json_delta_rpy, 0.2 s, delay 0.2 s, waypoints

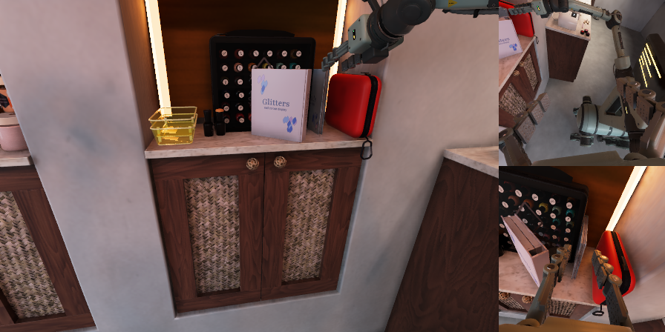R 757 -331 194, 93 1 -38, 1 -100 0, 42. L 419 126 308, -9 -84 -54, -89 -18 42, 116. Camera 159 -15 196, 91 -15 -39, -16 -99 0

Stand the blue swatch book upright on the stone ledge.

{"right": {"position": {"x": 7.1, "y": -0.2, "z": -5.0}}}
